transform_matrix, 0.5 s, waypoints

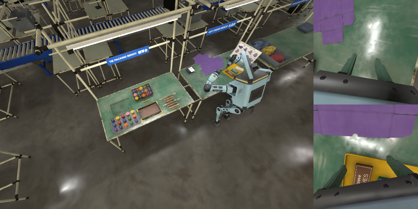R 602 -249 890, 11 8 -99, 57 -82 0, 110. L 457 171 961, 29 -34 -90, -95 -1 -30, 50. Base. Camera -481 1613 2548, 48 -20 -85, -43 -90 -4
right matrix: 0.817 0.566 0.110 0.602 0.561 -0.824 0.076 -0.249 0.134 -0.001 -0.991 0.890; gripper: 0.110
left matrix: -0.092 -0.954 0.286 0.457 -0.940 -0.011 -0.341 0.171 0.329 -0.300 -0.895 0.961; gripper: 0.050
base: 0.000 0.000 0.000

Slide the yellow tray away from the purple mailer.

right matrix: 0.817 0.566 0.109 0.602 0.561 -0.824 0.077 -0.249 0.133 -0.001 -0.991 0.890
left matrix: -0.092 -0.954 0.286 0.457 -0.940 -0.011 -0.341 0.171 0.329 -0.300 -0.896 0.960
base: -0.001 0.048 -0.002
